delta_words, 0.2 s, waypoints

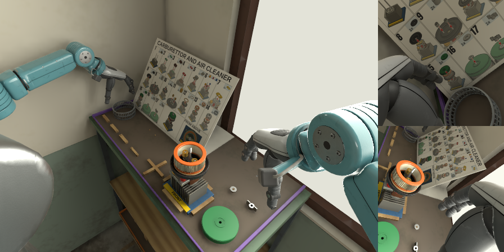R 147 355 283, 0 100 0, -16 0 99, 93, tips 15 -8 124, 24 101 126, 6 100 125. L -254 523 800, 0 100 0, -70 0 -72, 96, tips 15 10 124, 24 -104 125, 7 -103 125. Base. Camera 620, 2 64 77, 100 -4 0

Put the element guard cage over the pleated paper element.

R right 0 tipaway 0 close 1t500500500i500500500m500500500 L left 7 down 8 away 11 ccw 3t500500500i500500500m500500500 B500500500
